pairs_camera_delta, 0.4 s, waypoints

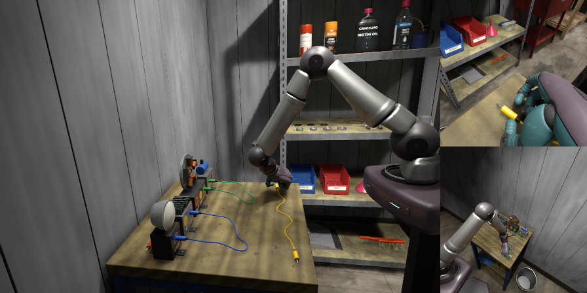R 235 162 1097, -3 73 68, 98 -12 18, 14, tips 17 27 106, 18 67 108, 6 44 74, -10 41 66, -21 39 60. Base. Camera 498, -7 -96 -29

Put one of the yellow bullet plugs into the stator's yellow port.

position x=+1 y=+11 z=+8 rotation rx=-0.1 ry=-0.6 rz=-0.3 grip=+1 thumb thumb_x=+0 thumb_y=+1 thumb_z=+0 index index_x=+0 index_y=+0 index_z=+0 middle middle_x=+0 middle_y=+0 middle_z=+0 ring ring_x=+0 ring_y=+0 ring_z=+0 little little_x=+0 little_y=+0 little_z=+0 | base forward=+0 left=+0 turn_left=+0.0
